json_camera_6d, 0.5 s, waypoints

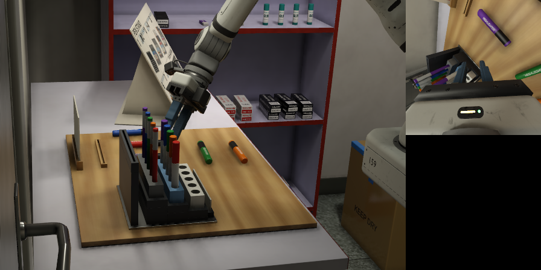R -71 -9 1484, -42 89 -18, 43 37 82, 30. Base. Camera 630, 4 -93 -36
{"arm": {"position": [-0.071, -0.009, 1.484], "rotation": [-0.797, -0.273, 0.538, 0.431, 0.367, 0.824], "gripper": 0.030}, "base": [0.000, 0.000, 0.000]}

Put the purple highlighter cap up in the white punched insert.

{"arm": {"position": [-0.087, 0.001, 1.530], "rotation": [-0.929, -0.368, 0.048, 0.078, -0.066, 0.995], "gripper": 0.030}, "base": [0.000, 0.000, 0.000]}
